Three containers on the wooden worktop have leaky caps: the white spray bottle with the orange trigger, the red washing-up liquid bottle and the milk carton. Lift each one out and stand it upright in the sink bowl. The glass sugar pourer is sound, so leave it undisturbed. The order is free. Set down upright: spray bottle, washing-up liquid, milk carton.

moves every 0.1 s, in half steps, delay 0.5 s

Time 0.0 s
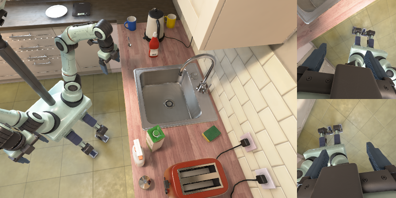C560 R381694292500600500448500414094e318656326 L456675401500600500448500414094e396656424

hold
R500494500 L500494500
R502480500e500484496 L500480500e502482502
R502460500e500466494 L502460500e504464506
R504440498e500448492 L502440498e508446510
R504428498e500440492 L504428496e506436504
R504428498500500500500e500436492 L504428498500500500500e506432508
R502432498e498436496 L502430500e506432512
R500440498e496436498 L500438500e500432514
R498454500e494440502 L500454500e492432514
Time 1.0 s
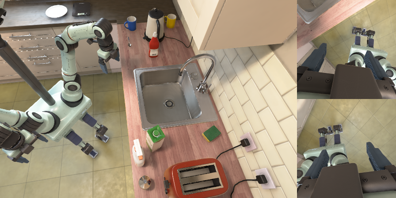C560 R381692292500600500448500414094e318655325 L456673401500600500449500414094e397655424

R496474502e492458502 Le490452512
L498490502
hold
hold
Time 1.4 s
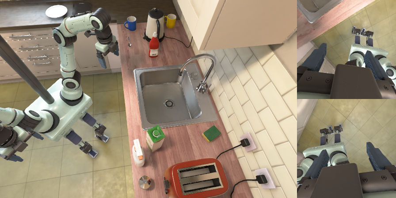C560 R382681292500600500449500414094e318645324 L456662401500600500449500414094e398644425

hold
hold
hold
L512506512500494498460
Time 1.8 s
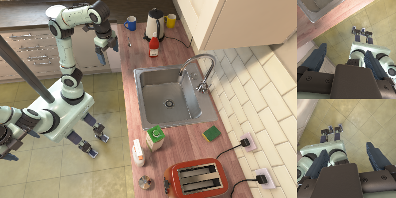C560 R382675292500600500449500414094e317637324 L457656400500600500449500414094e397635428

L523512532498488492460
L543522559496476486470
L564530583494466478500
L582538604495456474500
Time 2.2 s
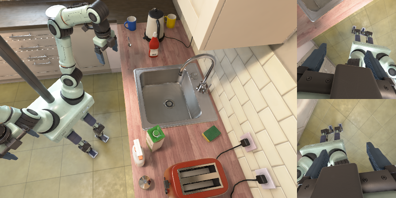C560 R381675292500600500448500414094e317638324 L455656401500600500449500414094e397636428

L590542620495450468500
L595546630497448466500
L595546634499446466500
L595546638501446466500
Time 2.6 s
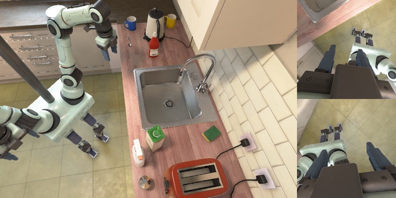C560 R381675292500600500448500414094e317637324 L458658404503600499453501412052e396635428

L593546640503446466500
L589546642505448464500
L585544644505448464500
L579542648505450462500
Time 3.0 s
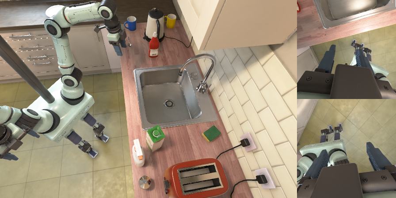C560 R381675292500600500448500414094e317637324 L472664421518598499476503403052e392635429

L575540651505452462500
L569538653507454462500
L563536649507456464500
L555530635509460466500
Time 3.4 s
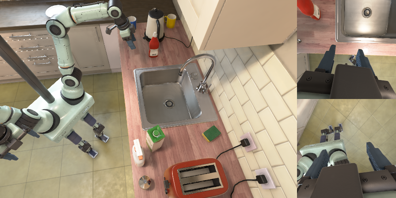C560 R381675292500600500448500414094e317637324 L486671442534594507506506400052e394636430

L546526617507466470500
L536520591508474476500
L527514567506482482500
L517508540
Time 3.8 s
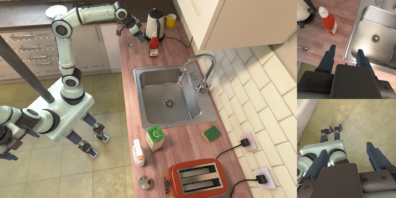C560 R381675292500600500448500414094e317637324 L498678465549585520532504405052e398636431

hold
hold
hold
hold
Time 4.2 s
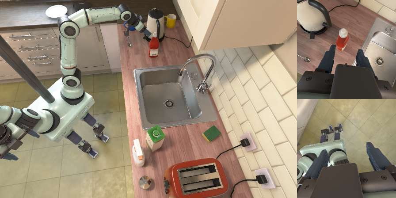C560 R381675292500600500448500414094e317637324 L505682485556575534551501414052e405638432

L510510504
L520520508
L534536513
L544548519
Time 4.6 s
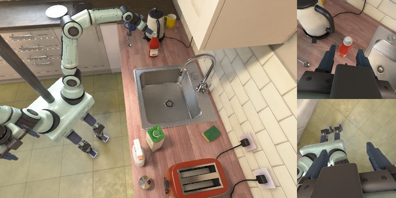C560 R381675292500600500448500414094e317637324 L508683490558572538554500416052e407639433

L551558527
L553562531
L551560531
L545552527
L534542521
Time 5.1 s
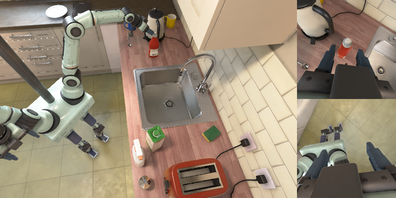C560 R381675292500600500448500414094e317637324 L511687491558572538554500416052e410640433

L524530516
L514518510
hold
hold
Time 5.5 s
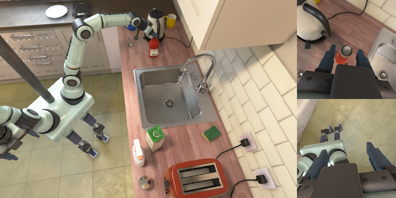C560 R381675292500600500448500414094e317637324 L519696496558572537554500416052e419644435

L502502500
hold
hold
L500500500500500500476
